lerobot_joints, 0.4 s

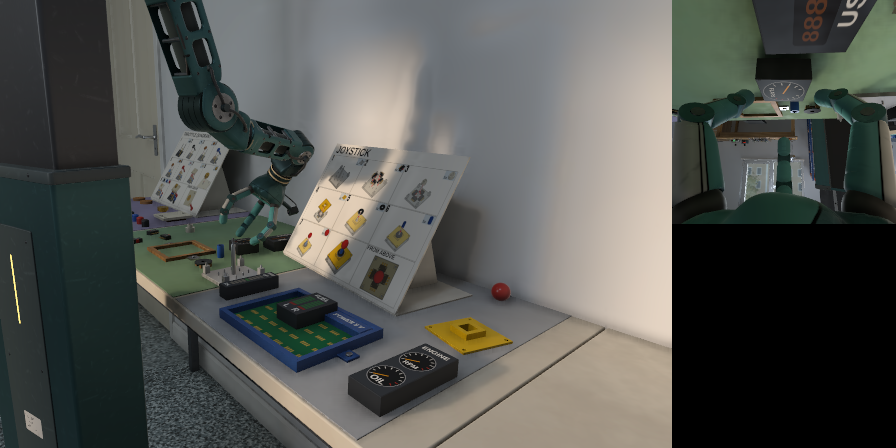R joints 7 12 67 38 -85 145, 349 64 858, -58 28 -77, -71 -62 32, 80, tips 0 -48 153, 42 24 153, -42 24 153. Torso joints 832. Base. Camera -470 -682 1122, 84 49 -22, 51 -86 3
{"j1.pos": 7.0, "j2.pos": 12.0, "j3.pos": 67.3, "j4.pos": 37.7, "j5.pos": -85.0, "j6.pos": 145.0, "grip.pos": 54, "thumb_x.pos": 0.0, "thumb_y.pos": -47.9, "thumb_z.pos": 152.8, "index_x.pos": 41.9, "index_y.pos": 24.2, "index_z.pos": 152.6, "middle_x.pos": -41.8, "middle_y.pos": 24.1, "middle_z.pos": 152.6, "t1.pos": 832.0, "forward.pos": 0.0, "left.pos": 0.0, "turn_left.pos": 0.0}

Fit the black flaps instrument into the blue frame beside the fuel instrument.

{"j1.pos": 6.9, "j2.pos": 12.6, "j3.pos": 62.8, "j4.pos": 38.0, "j5.pos": -81.8, "j6.pos": 142.6, "grip.pos": 54, "thumb_x.pos": 0.0, "thumb_y.pos": -48.1, "thumb_z.pos": 152.8, "index_x.pos": 42.2, "index_y.pos": 24.2, "index_z.pos": 152.6, "middle_x.pos": -41.9, "middle_y.pos": 24.6, "middle_z.pos": 152.7, "t1.pos": 832.0, "forward.pos": -0.2, "left.pos": 0.0, "turn_left.pos": 0.0}
